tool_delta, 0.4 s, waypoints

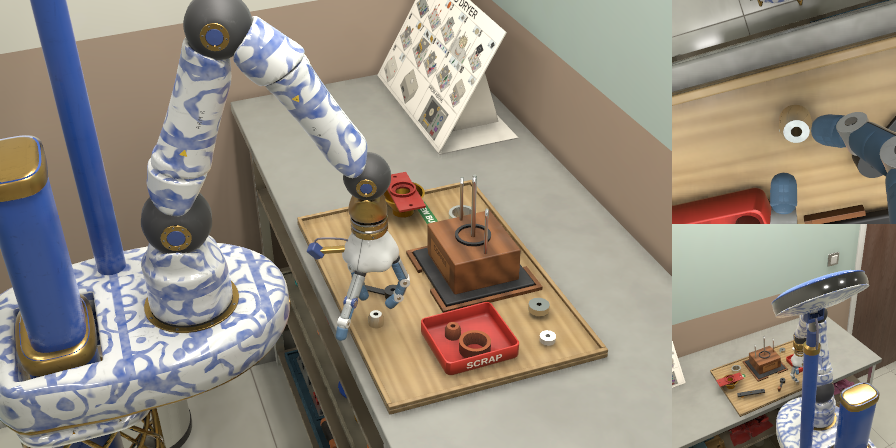R 1 1048 1276, 0 100 1, 47 -1 88, 96, tips 0 -112 126, 24 14 147, -24 14 147. Base. Camera 1115, -3 57 82, 100 6 0

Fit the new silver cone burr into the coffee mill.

R502500537500500500501t500500500i500500500m500499501 B500500500
